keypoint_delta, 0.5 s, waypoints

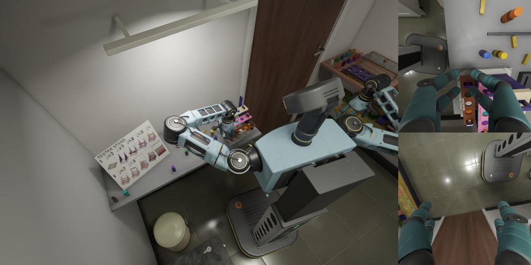R 709 846 670, -1 100 0, -96 -1 -28, 112, tips 19 -66 131, 19 66 131, -19 66 131, -19 -66 131. L 80 949 669, -1 100 4, -45 -4 89, 16, tips 19 17 131, 19 -16 131, -19 -16 131, -19 16 131. Base. Camera 1061, -6 81 59, 100 8 0

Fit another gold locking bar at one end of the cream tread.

R499500500501499500501500500t500500500i500500500m500500500r500500500 L365560488505501489500499497t500500500i500500500m500500500r500500500 B500500500
